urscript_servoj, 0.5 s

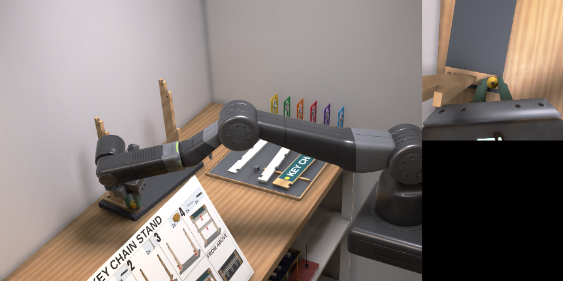R joints -29 82 18 -16 86 111, 775 252 49, 4 -29 -96, -99 -17 1, 24. Torso joints 489. Base. Camera -242 1352 1107, 47 -72 -51, -86 -51 -8
servoj([-0.5031, 1.4292, 0.3197, -0.2797, 1.4993, 1.9361])
rq_move(198)
set_torso([0.489])
set_base([0.000, 0.000, 0.0000])

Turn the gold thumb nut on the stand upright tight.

servoj([-0.5082, 1.3281, 0.5500, -0.3136, 1.2551, 1.5954])
rq_move(164)
